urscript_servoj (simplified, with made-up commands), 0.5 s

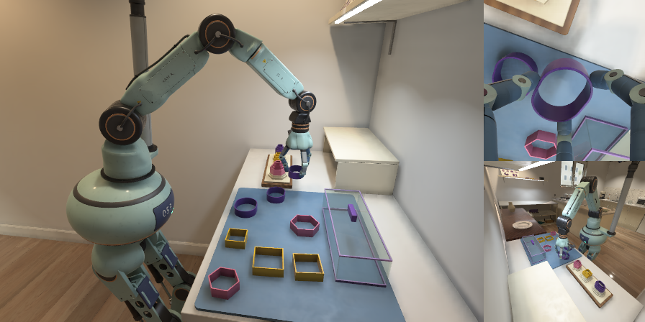R joints -21 39 88 -4 48 33, 516 199 107, -1 -1 -100, 99 -17 0, 60, tips 0 -37 146, 33 19 146, -33 19 146. Torso joints 300. Base. Camera 476 -740 525, -16 91 -38, 99 17 -2
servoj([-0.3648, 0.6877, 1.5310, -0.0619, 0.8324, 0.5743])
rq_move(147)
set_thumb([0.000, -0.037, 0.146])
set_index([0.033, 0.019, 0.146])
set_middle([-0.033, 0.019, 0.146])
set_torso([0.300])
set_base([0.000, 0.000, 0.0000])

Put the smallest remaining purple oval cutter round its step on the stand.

servoj([-0.5626, 0.7438, 1.3927, -0.0725, 0.9241, 0.7030])
rq_move(175)
set_thumb([0.000, -0.033, 0.145])
set_index([0.028, 0.016, 0.146])
set_middle([-0.028, 0.016, 0.146])
set_base([0.000, 0.000, 0.0001])
